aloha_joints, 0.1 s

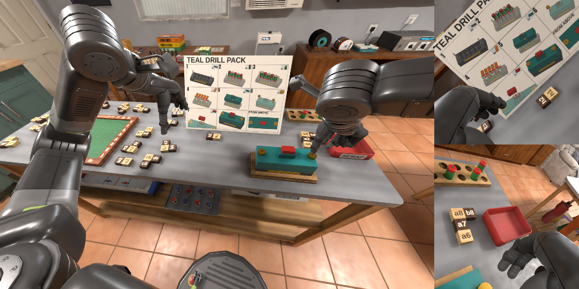R joints 138 27 -122 112 88 -86 121, 486 -156 98, 0 0 -100, 71 -70 -1, 37, tips 15 21 124, 24 73 125, 6 72 126, -10 40 66, -21 40 59. L joints 80 53 -30 127 72 -115 54, 420 255 167, -1 0 -100, -100 0 1, 96, tips 15 12 123, 21 -106 124, 4 -106 125, -13 -107 122, -28 -104 102. Torso joints 209. Base. Head 18 40. Camera 136 27 413, 64 24 -73, 31 -95 -4
[1.390, 0.931, -0.531, 2.220, 1.252, -2.016, 0.935, 1.00, 0.015, 0.012, 0.123, 0.021, -0.106, 0.124, 0.004, -0.106, 0.125, -0.013, -0.107, 0.122, -0.028, -0.104, 0.102, 2.413, 0.468, -2.125, 1.949, 1.539, -1.509, 2.104, 0.38, 0.015, 0.021, 0.124, 0.024, 0.073, 0.125, 0.006, 0.072, 0.126, -0.010, 0.040, 0.066, -0.021, 0.040, 0.059, 0.209, 0.000, 0.000, 0.000, 0.314, 0.700]

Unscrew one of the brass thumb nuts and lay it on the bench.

[1.390, 0.931, -0.531, 2.220, 1.252, -2.016, 0.935, 1.00, 0.015, 0.012, 0.123, 0.021, -0.106, 0.124, 0.004, -0.106, 0.125, -0.013, -0.107, 0.122, -0.028, -0.104, 0.102, 2.407, 0.467, -2.128, 1.950, 1.532, -1.505, 2.109, 0.37, 0.015, 0.021, 0.124, 0.024, 0.073, 0.125, 0.006, 0.072, 0.126, -0.010, 0.040, 0.065, -0.021, 0.040, 0.060, 0.209, 0.000, 0.000, 0.000, 0.314, 0.700]
